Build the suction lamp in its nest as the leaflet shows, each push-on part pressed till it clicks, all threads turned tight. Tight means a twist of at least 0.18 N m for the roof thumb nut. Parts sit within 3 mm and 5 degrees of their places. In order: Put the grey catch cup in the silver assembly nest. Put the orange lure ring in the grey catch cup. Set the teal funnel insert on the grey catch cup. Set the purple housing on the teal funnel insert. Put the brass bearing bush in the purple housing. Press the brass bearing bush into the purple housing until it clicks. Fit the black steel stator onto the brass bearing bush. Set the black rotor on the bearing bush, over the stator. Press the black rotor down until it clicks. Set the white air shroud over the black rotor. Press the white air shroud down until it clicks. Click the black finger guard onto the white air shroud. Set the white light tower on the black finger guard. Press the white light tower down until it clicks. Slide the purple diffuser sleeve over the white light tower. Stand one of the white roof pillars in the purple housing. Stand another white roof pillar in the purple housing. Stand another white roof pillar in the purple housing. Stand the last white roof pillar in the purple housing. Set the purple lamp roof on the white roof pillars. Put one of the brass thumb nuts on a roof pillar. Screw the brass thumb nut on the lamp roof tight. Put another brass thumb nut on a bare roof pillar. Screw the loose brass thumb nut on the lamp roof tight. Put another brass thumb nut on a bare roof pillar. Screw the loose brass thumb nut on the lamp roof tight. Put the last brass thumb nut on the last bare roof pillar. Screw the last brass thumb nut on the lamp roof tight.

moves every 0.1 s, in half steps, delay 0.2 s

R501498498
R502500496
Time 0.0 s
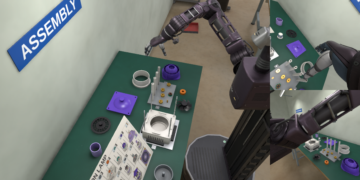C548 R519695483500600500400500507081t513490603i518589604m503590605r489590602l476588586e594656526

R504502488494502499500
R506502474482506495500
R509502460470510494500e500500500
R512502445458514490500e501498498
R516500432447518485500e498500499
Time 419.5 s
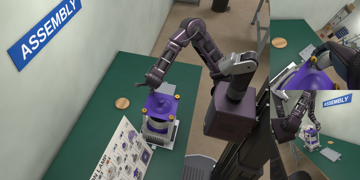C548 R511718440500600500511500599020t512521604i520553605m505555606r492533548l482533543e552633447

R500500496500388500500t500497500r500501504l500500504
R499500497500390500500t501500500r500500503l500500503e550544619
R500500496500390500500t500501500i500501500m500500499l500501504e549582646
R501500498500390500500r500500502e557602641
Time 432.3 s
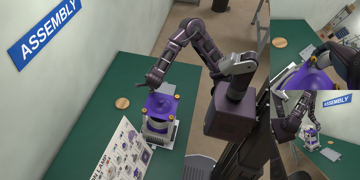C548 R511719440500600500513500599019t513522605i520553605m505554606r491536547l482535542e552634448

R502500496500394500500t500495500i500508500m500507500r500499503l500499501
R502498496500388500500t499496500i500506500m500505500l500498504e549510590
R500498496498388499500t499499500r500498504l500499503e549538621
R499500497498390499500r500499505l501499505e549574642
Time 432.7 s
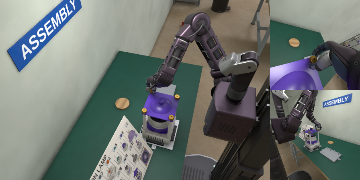C548 R511719440500600500453500588030t513517605i520559605m506560606r491535549l482534543e558632454

R501502498500390500500e555598640
R501500498499392502500t500501500e561602618
R502500496499396502500r500500502l500500501e559590588
R501500498500402500500l500500501
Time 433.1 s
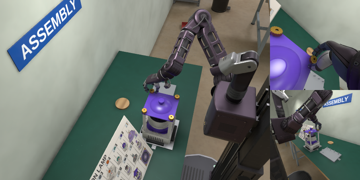C548 R511719440501600500403501525032t512517605i520561605m505562605r492534554l482533548e569646482

R499500497500402500500l500500501e532556539
R499498497499404502500e512568533
R499498497499404502500e491588531
R500502500502400501500
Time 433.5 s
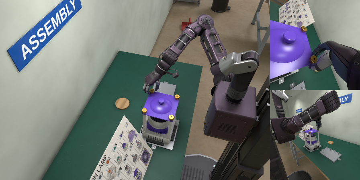C548 R512719439501600500411501454032t513517605i520561605m505562605r492533556l482533550e579661496

R500502500502394501500t500506500i500495500m500494500
R502500496500392500500
R503498495500398500500t500506500i500495500m500494500
R502498496499436502500t500505500i500495500m500494500
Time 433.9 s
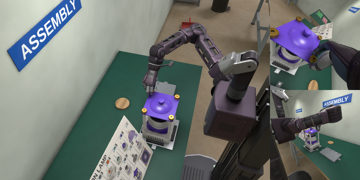C548 R512719440500600500466500406026t513520605i520559605m505559606r492533556l482533550e573675499

Rt500500499i500495500m500494500
R502500496t499500499i500495500m500499499
Rt499506498i500499499m500497498
R501500498501510498500t500514497i499498499m500495498r500501498l500500499
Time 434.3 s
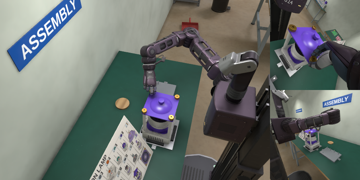C548 R512719440500600499504499400020t514521605i520554606m505554606r492533556l482533550e565679496

R498500499503550499500t500519495i499496498m500493497r500500497l501500498e537486514
R499500497502590501500i499494498m499492497
R502500496499604502500m499491496r500500498l501501498e567472518
R499500497500602500500t501516495r500500498l501500498
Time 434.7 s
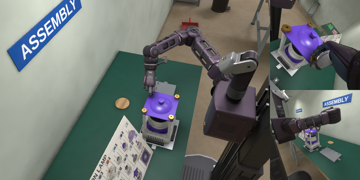C548 R511719440500600501479501402018t514524604i520553605m506554606r492534554l482533548e567678497

R499500497500598500500r500500498l500500498
R499498497500598500500t503516495r500500498l500500498
R499500497498600499500
R498500499500602500500m500490496r500500498l500500498e472456475
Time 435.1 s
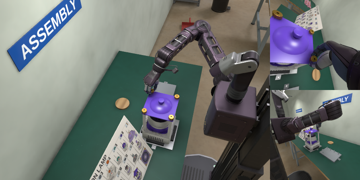C548 R512719440500600501418500443017t513524604i520553605m505555605r492534551l483533546e578671499

R498498499500604500500
R499500497500608500500e439422434
R499500497500612500500t501515496i499493498r500501498l500501499e436386396
R501500498502612501500e445376365
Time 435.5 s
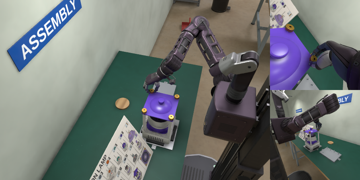C548 R511719440501600500401501515017t514524604i520553605m506555605r492534549l482533544e573662494

R501500498502614501500e453390344
R502498501500614500500e460426358
R502498501500614500500e459460381
R502500501500610500500e458490414
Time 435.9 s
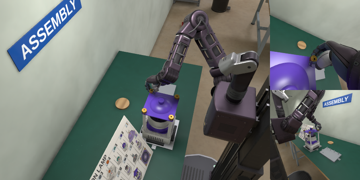C548 R511719440500600500445500583017t514524605i520553605m506555605r492534548l482534543e560638468

R503498499500588500500t501509498i499496499m499495498r500501500l500501500
R503498499500546500500t500501500i500501500m500499500r500501500l500501500
R503500499500490500500t500498500i500502500m500502500r500499500l500499500
R503500499500438500500t500497500i500504500m500504500r500499500l500499500
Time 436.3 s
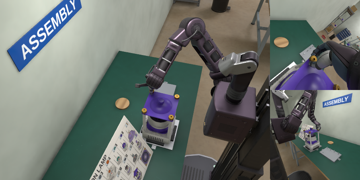C548 R511719440500600500512500599018t514523605i520553605m505555605r492535548l482534543e552634449

R502500496500402500500t500495499i500507500m500507499r500499501l500500501
R502500496500388500500t499496499m500505500r500499502l500500501e552494562
R502498496500388500500r500500505l501499504e551518595
R500498496500388500500t499499500r500500504e550554631
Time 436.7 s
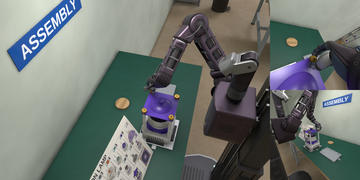C548 R511719440500600500463500593028t514519605i520559605m506560605r492534548l482534544e556633454

R499500497500390500500t499500500r500500502e550590644
R501502498500390500500t499501500r500500502l500500501e558604633
R501500498499394502500l500500501e562598603
R502498496500394500500r500500502l500500501e555582573
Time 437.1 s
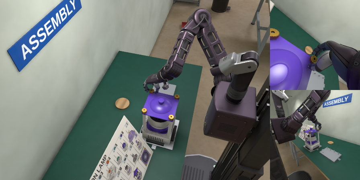C548 R511719440501600500406501535032t513517604i520561605m506561605r492534552l482533547e567643479

R502500496500400500500l500500501
R497500496500404500500r500500502l500500501e520564537
R496498498499406502500l500500502e497584532
R500500500500402500500e480580521
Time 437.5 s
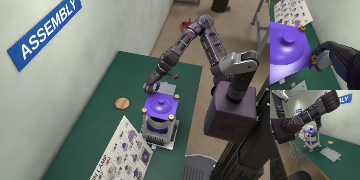C548 R512719440500600501408501460031t513518604i520561605m506561605r492533554l482533548e578660495

R502502501500396500500t500502500i500498500m500497500
R502500496500392500500t500504500i500496500m500495500
R500500496500390500500m500495500
R500500496500420500500t500504500i500496500m500495500e447510480
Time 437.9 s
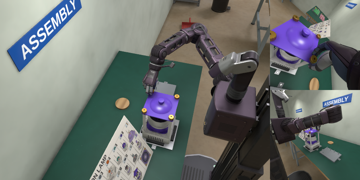C548 R512719440500600500459500409029t513518604i520560605m506560605r492534556l482533550e575675499

R502500496499464502500t500503500i500496500m500495500
R504498497t499499500i500496500m500495500
Ri500496500m500499500
R501500498501502498500i500496500
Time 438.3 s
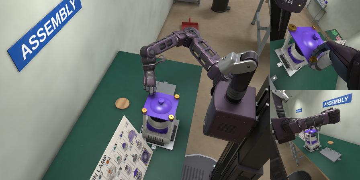C548 R512719440500600500504500400022t513521605i520555605m506554606r492534556l482533550e565679496

R501500498501534498500i500496500
R501500498502578501500t500504500i499499500m500496499
R501500498502602501500t501510498i499497499m499494498r500500498l500500499e566474520
R501498498500604500500t501514497i498495498m499491497l501500498
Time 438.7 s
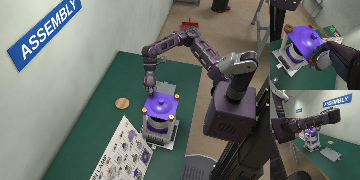C548 R511719440501600500486500401021t512519604i521552606m506554606r492534556l482533550e566678497

R498498499499602502500t501514496i499494497m499490496r500500497
R498498499499598502500t501512497l501500498
R498498499499598502500i499494498r500500498l500500498
R498498499500600500500r500500498l500500498
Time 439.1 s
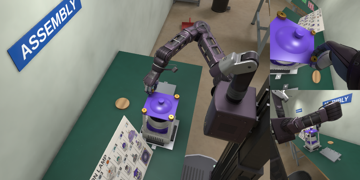C548 R512719440501600500422501437017t513523604i520552605m505555606r492534553l483533548e577672499

R500498500502602501500r500500498l500500498e459450466
R500498500502606501500e443430444
R501498498500612500500t500511497m500490496r500500498l500501498e435400411
R501500498500612500500e438380379
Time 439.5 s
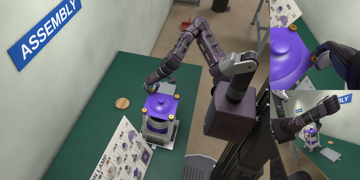C548 R511719440501600500400501506017t514523604i520552605m505554606r492533551l482533546e574664495

R503498499503614499500t499510497r500500498l500501498e450380351
R504498500503614499500t499512497r499501498e459406347
R504498500502606501500t499509498i499495499m499492497r500501499e467440367
R504498500502566501500t500503499i500499499m500497499r500500501l500500501
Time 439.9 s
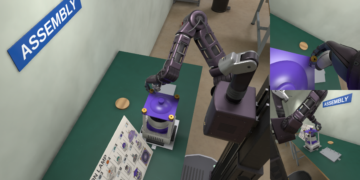C548 R511719440501600500437501578017t513523604i520552605m506554606r492533549l482534544e561641472

R503498499500518500500t500499500i500501500m500501500
R503498499498458499500t500497500i500503500m500503500e520496523
R504500497498412499500t500496500i500505500m500505500
R504500496500392500500t499495500i500507500m500507499r500500503l500499502e550536610
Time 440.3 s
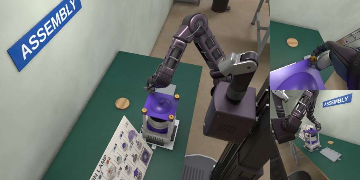C548 R511719440500600500467500594020t514521604i520553605m506555606r492534549l482534544e556633454

R503500495500388500500i500506500m500504499l501498502e551582647
R499500497498388499500t499499500r500499503l501498503e556606647
R498500499500390500500r500500502e563598615
R501500498499396502500t500501500
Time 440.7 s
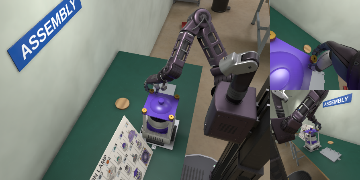C548 R511719440501600500410501543032t513516604i520560605m506561605r492533552l482532546e566641475

R503500495500400500500r500500501l500500501
R500498496500404500500r500500501e528560541
R497498496499408502500e510576539
R498500499499408502500r499500501l500501501e491588531
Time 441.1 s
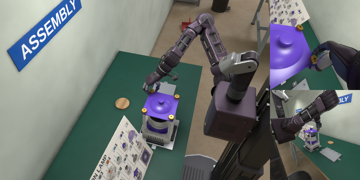C548 R512719440501600501405501468031t513517604i520561605m506561605r492533554l483532548e578658493

R502502501500398500500e470578516
R503500499500392500500t500505500i500496500m500495500r500501501l500501501
R502500496500388500500
R500500496500400500500i500496500m500495500l500500501
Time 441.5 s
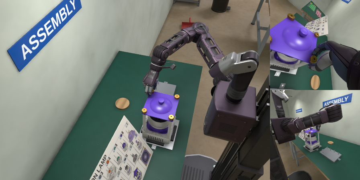C548 R512719440501600500449501414031t513517604i520561605m506561605r491533555l482533549e576674499

R500498496499442502500t500504500i500496500m500495500
R502498496499480502500t500499500i500496500m500495500
Ri500496500m500495500
Ri500496501m499500500
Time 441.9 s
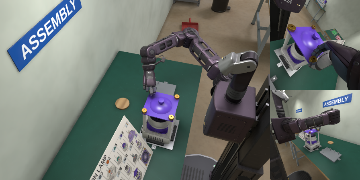C548 R511719440500600499504499400022t513521605i520555605m506555605r492534555l482533550e564680496

R501500498503514499500t500506499i499500500m500497499
R501502498503556499500t501513498i499498499m500495498r500500498l500500498e541486516
R501500498502594501500t501515497i499496498m500494498
R502498496500604500500t502512497m499494497r500500497l501500498
